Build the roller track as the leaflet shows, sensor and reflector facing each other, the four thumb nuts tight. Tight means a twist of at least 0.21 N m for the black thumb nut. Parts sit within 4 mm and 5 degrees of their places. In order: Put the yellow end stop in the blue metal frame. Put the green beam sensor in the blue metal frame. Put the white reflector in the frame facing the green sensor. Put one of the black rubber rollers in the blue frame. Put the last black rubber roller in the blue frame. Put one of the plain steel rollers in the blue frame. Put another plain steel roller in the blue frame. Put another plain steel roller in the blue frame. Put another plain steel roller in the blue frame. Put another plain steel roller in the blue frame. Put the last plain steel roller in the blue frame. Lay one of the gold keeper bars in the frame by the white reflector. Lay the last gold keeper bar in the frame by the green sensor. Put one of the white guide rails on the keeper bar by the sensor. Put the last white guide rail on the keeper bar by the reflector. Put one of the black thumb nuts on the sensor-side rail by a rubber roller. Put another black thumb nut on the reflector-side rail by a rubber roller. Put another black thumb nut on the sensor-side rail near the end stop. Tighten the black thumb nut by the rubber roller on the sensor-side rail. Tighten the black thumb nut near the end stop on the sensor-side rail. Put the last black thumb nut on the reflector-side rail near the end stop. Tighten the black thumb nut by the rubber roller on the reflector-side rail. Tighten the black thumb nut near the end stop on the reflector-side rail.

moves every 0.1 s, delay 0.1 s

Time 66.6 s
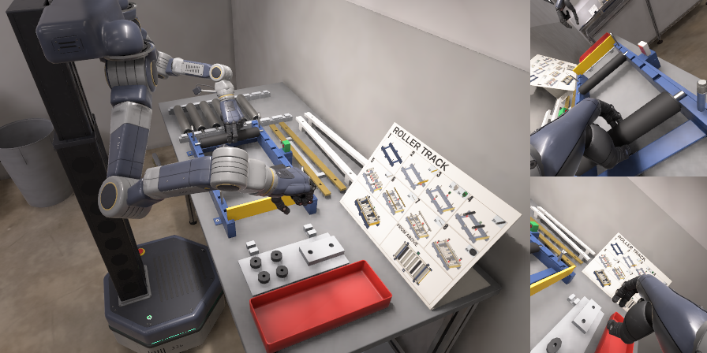C538 R516643406521597513582475551030t515524624i524569626m506569625r490540565l479539559e421636403 L464686547500600500463500593033t515478624i523430625m506430625r490458556l478458551e390638610

hold
L498498500
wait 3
L499499500t501486497i500507499m500507498
Lt500499500i500501500m500501500
Lt500501500i500498500m500498500
L499499501t500502500i500497500m500497500
L499499501t500503500i500496500m500496500
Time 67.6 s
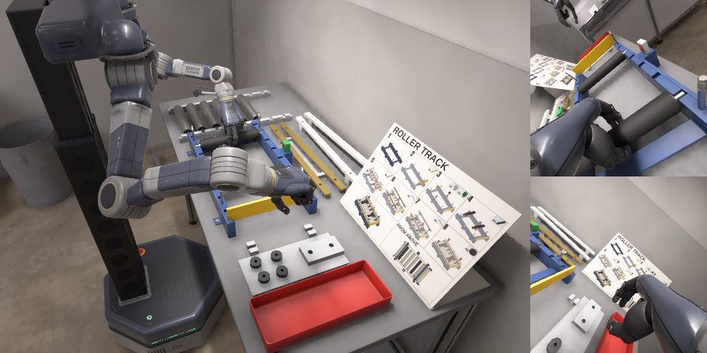C538 R516643406521597513582475551030t515524624i524569626m506569625r490540565l479539559e421636403 L464687547500600500463500593037t515480625i523428625m506428625r490458556l478458551e390639610

Lt500507500i500493500m500493500r500501502l500501501
Lt500511500i500489500m500489500r500503503l501503503
Lm500491500r500501506l501502505
Lr500501504
L499493501t500501500i500498500r500500503l500500502
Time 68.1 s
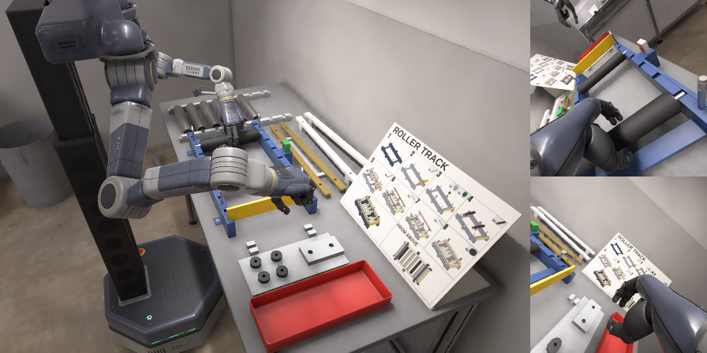C538 R516643406521597513582475551030t515524624i524569626m506569625r490540565l479539559e421636403 L464686547500600500463500593060t515491625i524416625m506416625r490460561l479461555e390639610

L499478501r500500502l500500503
L500470505500497500500r500500502
L502475516500491501500r500500502l500500503
L504485527500485501500r500500502e489493508
L506494532500482501500r500500502l501500501
